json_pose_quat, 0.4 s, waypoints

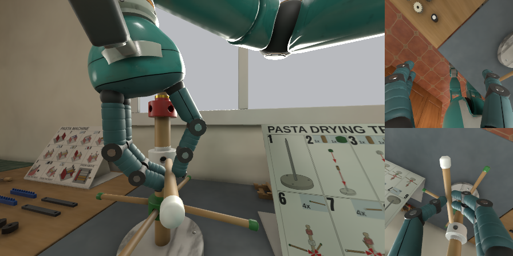R 329 -97 209, 2 -27 -96, 34 90 -25, 7, tips 0 -12 145, 12 12 146, -12 12 146. L 419 178 190, -1 0 -100, 0 -100 0, 126, tips 0 75 145, 12 -74 147, -12 -74 147. Base. Head -31 0. Camera 186 -46 255, 86 -51 0, -51 -86 0
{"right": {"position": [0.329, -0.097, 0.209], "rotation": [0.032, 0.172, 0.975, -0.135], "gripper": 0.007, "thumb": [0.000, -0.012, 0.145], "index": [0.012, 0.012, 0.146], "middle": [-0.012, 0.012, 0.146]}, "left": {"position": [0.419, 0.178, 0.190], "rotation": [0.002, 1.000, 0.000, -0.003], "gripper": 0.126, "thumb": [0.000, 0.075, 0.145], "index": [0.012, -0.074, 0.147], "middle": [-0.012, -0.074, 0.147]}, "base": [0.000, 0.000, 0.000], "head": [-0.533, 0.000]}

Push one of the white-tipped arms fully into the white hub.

{"right": {"position": [0.335, -0.098, 0.202], "rotation": [0.028, 0.125, 0.982, -0.136], "gripper": 0.000, "thumb": [0.000, -0.005, 0.142], "index": [0.012, 0.007, 0.144], "middle": [-0.012, 0.008, 0.145]}, "left": {"rotation": [0.000, 1.000, 0.001, 0.002]}}
